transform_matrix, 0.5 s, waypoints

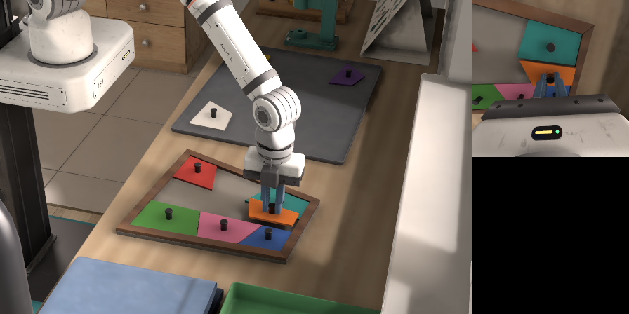R 650 -304 45, 1 0 -100, 100 1 1, 14. Base. Camera 895 -1499 984, -22 80 -56, 96 27 1
matrix: -0.006 1.000 0.005 0.650 1.000 0.006 0.001 -0.304 0.001 0.005 -1.000 0.045; gripper: 0.014
base: 0.000 0.000 0.000

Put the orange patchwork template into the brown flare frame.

matrix: -0.005 1.000 0.005 0.650 1.000 0.005 0.001 -0.305 0.001 0.005 -1.000 0.040; gripper: 0.000
base: 0.000 0.000 -0.001
